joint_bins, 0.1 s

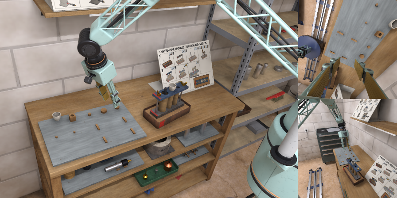R joints -50 53 85 -19 55 -45, 636 577 180, 9 -32 -94, 95 31 -2, 62. Torso joints 235. Camera -273 1015 947, 65 -47 -59, -51 -85 11

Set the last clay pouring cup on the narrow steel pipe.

126 134 117 131 132 124 90 128
